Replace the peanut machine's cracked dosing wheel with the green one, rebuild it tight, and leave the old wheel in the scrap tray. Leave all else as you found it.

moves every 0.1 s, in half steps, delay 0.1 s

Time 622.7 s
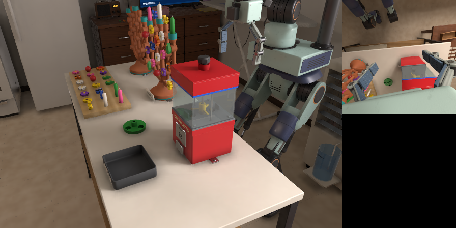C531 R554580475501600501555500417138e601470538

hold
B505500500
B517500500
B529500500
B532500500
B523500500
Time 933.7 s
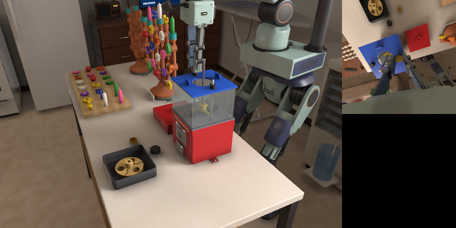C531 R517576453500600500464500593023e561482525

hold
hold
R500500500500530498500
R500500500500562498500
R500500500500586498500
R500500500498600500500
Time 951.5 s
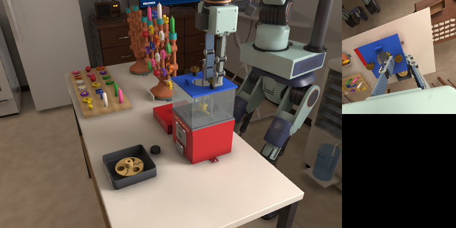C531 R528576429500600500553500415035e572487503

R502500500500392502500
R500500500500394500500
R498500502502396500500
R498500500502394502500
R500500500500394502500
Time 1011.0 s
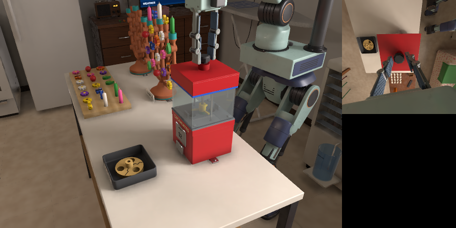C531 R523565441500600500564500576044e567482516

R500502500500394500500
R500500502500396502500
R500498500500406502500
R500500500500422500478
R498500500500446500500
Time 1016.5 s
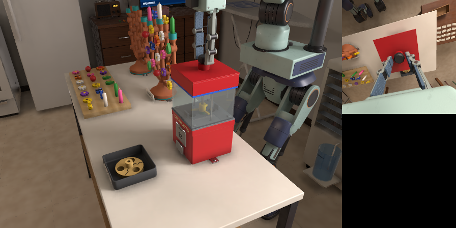C531 R522565441500600500560500420044e574481512

R500500500500394500500
R500500500500394500500
R500500500502396502500
R500500500502394502500
R500500500500394500500
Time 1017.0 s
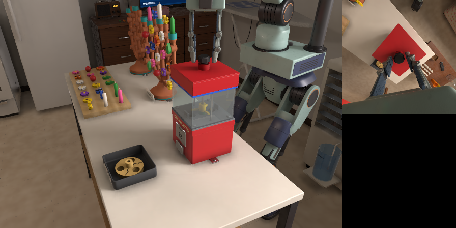C531 R522565441500600500600500508044e570482514

R500500500500392500500
R500500500500396502500
R500500500500394500500
R500500500500396500500
R500500500500396500500
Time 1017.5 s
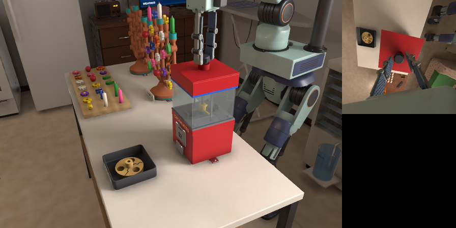C531 R522565441500600500546500589044e566482517

R500500500500394502500
R498500500500404502500
R500500500500420500477
R500500500500446500500
R500500500500472500500
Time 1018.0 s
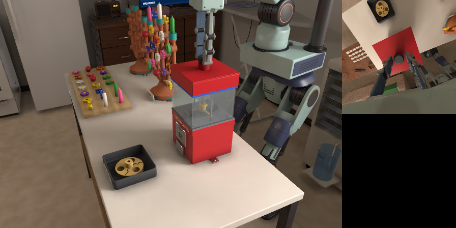C531 R522565441500600500463500593039e562483519

hold
R500500502502498500500
hold
hold
R500500502500530500500
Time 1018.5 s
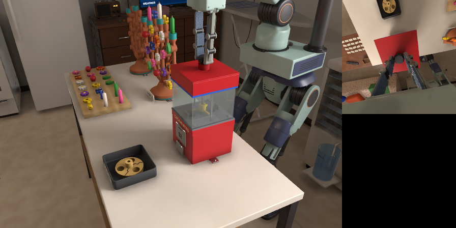C531 R522565441500600500455500589034e562484519

R500500502500560500500
R500500502500584500500
R500500502500602500500
R502500500500610500500
R502500500500608498500
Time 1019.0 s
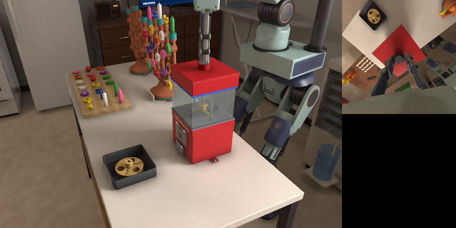C531 R522565441500600500523500597034e566482517

R500500500500608498500
R500500500500608500500
R500500500500610500500
R500500498500606498500
R500500498498608498500
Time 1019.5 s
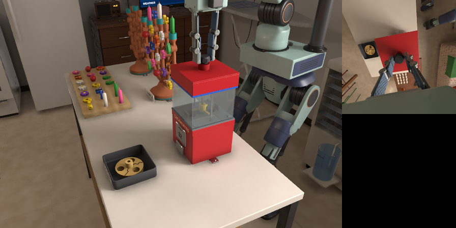C531 R523565441500600500596500530034e570482514

R500500498498608498500
R500500498500608498500
R498500498500608498500
R498500498498608498500
R498500498498608498500
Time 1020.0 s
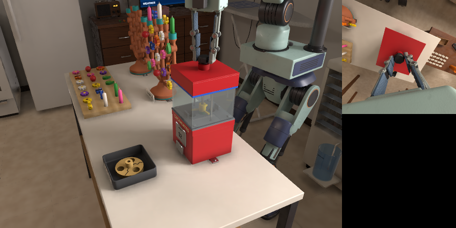C531 R523565441500600501575501434034e574481511

R498500498498608500500
R498500498498608500500
R498500500498608500500
R498500500498608500500
R498500500498608500500
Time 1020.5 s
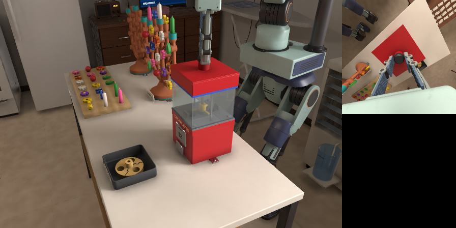C531 R523565441500600501481501402034e577482508

R498500500498606500500
R498500500498610500500
R498500502498610500500
R498500502498608502500
R498500502500606502500
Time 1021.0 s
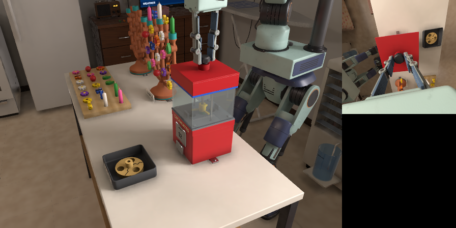C531 R523565441501600500406501465034e581482506

R500500502500598500500
R500500502500580500510
R500500502500542500500
R500500500500504500500
R500502500502468500500
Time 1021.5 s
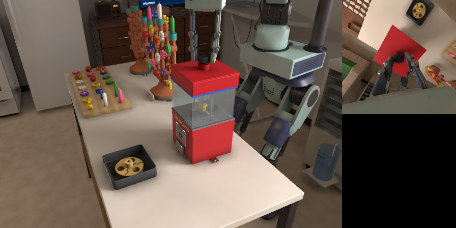C531 R522565441500600500405500530045e583482504

R500502500502440502500
R500500500500418502500
R500498500500402500500
R500500500500396500500
R500500500500392500500
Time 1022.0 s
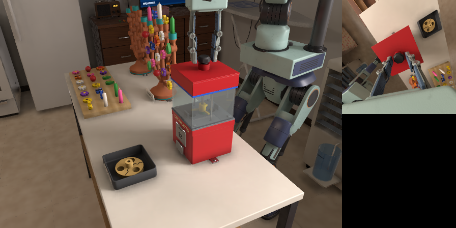C531 R522565441500600500408500461045e580482507

R502500500500396500500
R500500500500394502500
R500500500500392502500
R500500500500394500500
R500500500502394500500
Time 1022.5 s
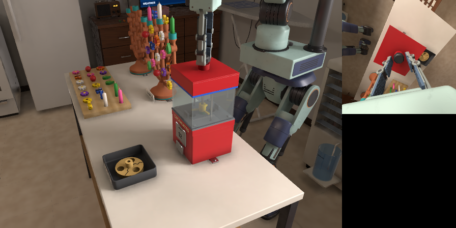C531 R523565441500600500484500401045e577481510

R500500500502396500500
R500500500500394500500
R500500500500396500500
R500500500500392502500
R500500500500394502500
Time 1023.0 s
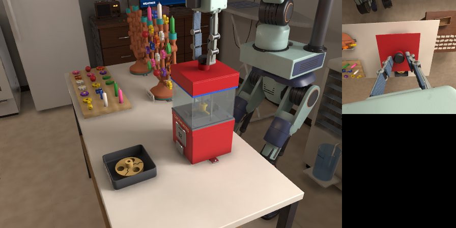C531 R523565441500600500575500433045e573481512

R500500502500394500500
R500500500500394500500
R500500500500394500500
R500500500500394502500
R500500500500396502500
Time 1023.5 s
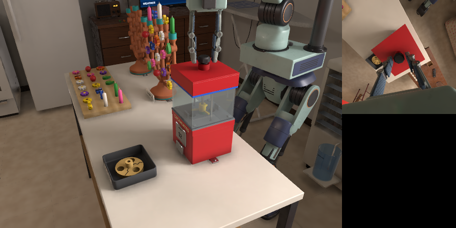C531 R523565441500600500596500528045e569482515

R500500500502394502500
R500500500502396500500
R500502500500394500500
R498502500500394500500
R500500500500398500500
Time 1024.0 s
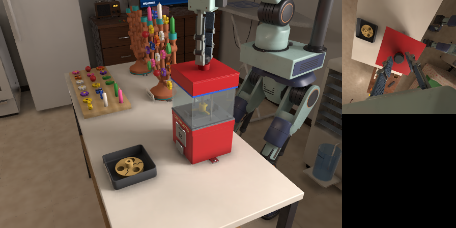C531 R523565441500600500527500596045e565483517

R500500500500408502500
R500500500500420502477
R500500500500446500500
R500500500500472500500
R500500500500488500500
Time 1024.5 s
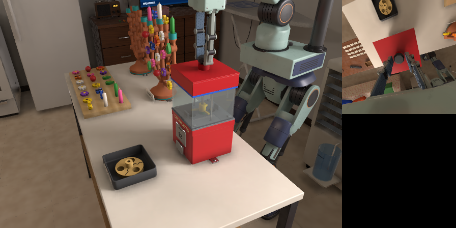C531 R523565441500600500459500591035e562484519

hold
hold
hold
hold
R500500502500530500500
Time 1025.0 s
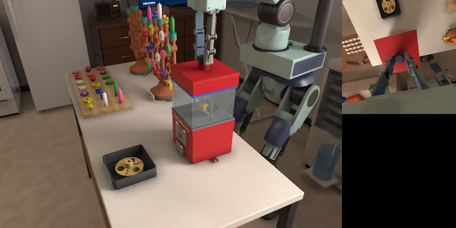C531 R523565441500600500456500590034e562484519

R500500502500562500500
R500500502500586498500
R500500502500602498500
R500500500500606500500
R500500500500610500500
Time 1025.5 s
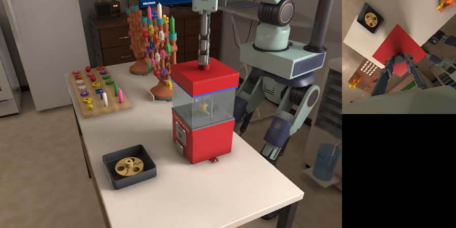C531 R522565441500600500535500594034e566483517

R500500500500610500500
R500500500500610500500
R500500500498610498500
R500500500498610498500
R500500500500612500500
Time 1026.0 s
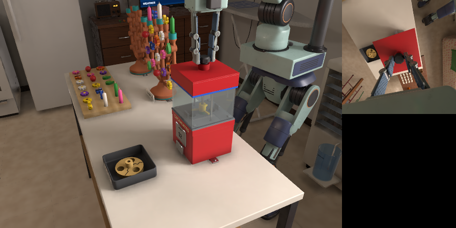C531 R523565441500600500599500517034e570482514

R500500498500608500500
R500500498500608498500
R498500498500608498500
R498500498498602498500
R498500498498596500500
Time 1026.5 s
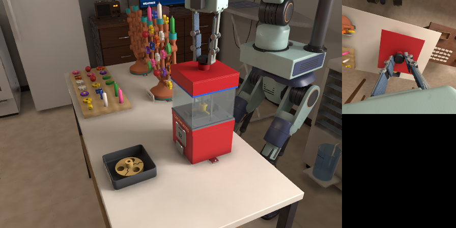C531 R523566441500600501566500425034e574481511

R498498498498576500500
R498498500498562500500
R498498500498554500500
R498498500498552500500
R498498500498552500500
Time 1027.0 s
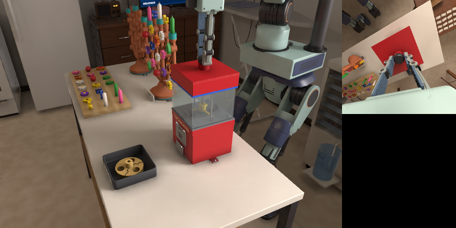C531 R523566441500600501512501401034e576481510

R498498500498552500500
R498498500498554500500
R498498500498554498500
R498498500498550498500
R498498500498550500500
